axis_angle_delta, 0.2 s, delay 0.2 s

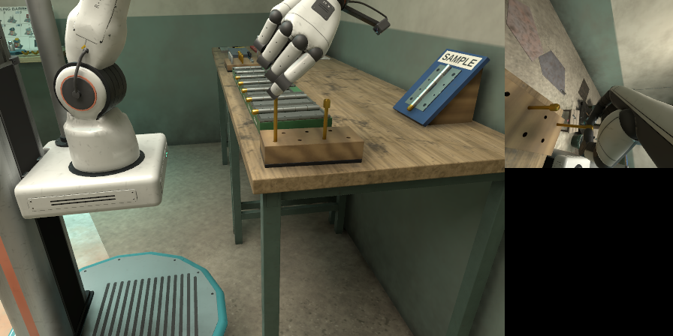R 415 -192 956, -58 21 -79, -34 -94 0, 0, tips 24 51 153, 26 79 156, 9 64 89, -14 60 80, -31 59 72. Base. Camera 286 -826 1118, 13 89 -43, 99 -16 -2

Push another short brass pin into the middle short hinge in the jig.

position: -0.2 1.2 3.8; rotation: -0.20 -0.97 0.13 3.7; thumb: 0.1 1.1 -0.5; index: 0.2 -1.2 -0.6; middle: 0.0 0.0 0.0; ring: -0.1 0.0 0.0; little: 0.0 0.0 0.0
